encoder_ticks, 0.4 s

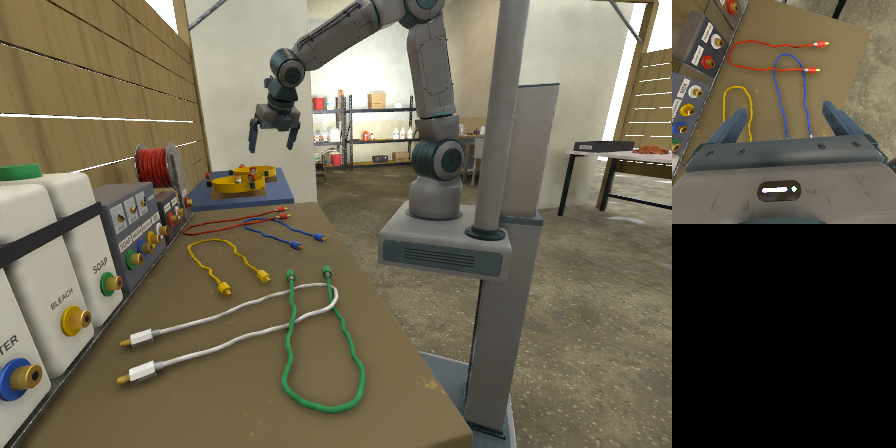R joints -45 7 -13 113 -36 49 82, 506 161 289, 48 -26 -84, -47 -88 0, 110. Torso joints 552. Base. Camera -30 922 350, 39 -87 -32, -92 -40 -3
1535,2123,1896,3335,1634,2605,2981,110,552,0,0,2048

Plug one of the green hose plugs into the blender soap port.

1535,2122,1896,3335,1633,2604,2981,110,552,43,5,2212
